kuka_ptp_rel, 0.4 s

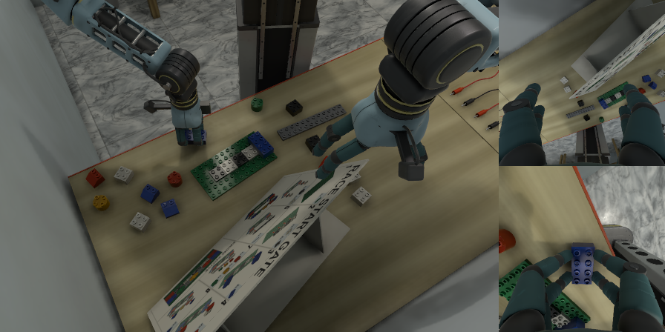R joints -7 60 -56 122 24 -66 -116, 201 -232 24, 0 0 -100, -100 3 0, 26, tips 19 -19 131, 19 23 131, -19 21 131, -19 -21 131. L joints 74 25 -71 96 -103 103 -23, 462 60 331, 0 0 -100, -2 -100 0, 112, tips 19 66 131, 19 -66 131, -19 -66 131, -19 66 131. Torso joints 842. Base. Camera 715 -125 792, -48 3 -88, 6 100 0

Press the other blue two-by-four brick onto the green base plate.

R: PTP_REL {A1 3.01, A2 -4.66, A3 6.62, A4 -0.70, A5 6.17, A6 -7.05, A7 13.30}
R: GRIP(9.9)
R: SET_thumb({thumb_x 0.0, thumb_y 8.1, thumb_z -5.4})
R: SET_index({index_x 0.0, index_y -10.9, index_z -9.5})
R: SET_middle({middle_x 0.0, middle_y -11.6, middle_z -8.6})
R: SET_ring({ring_x 0.0, ring_y 11.7, ring_z -9.2})
L: PTP_REL {A1 0.02, A2 -0.02, A3 0.01, A4 -0.10, A5 0.01, A6 0.00, A7 -0.07}
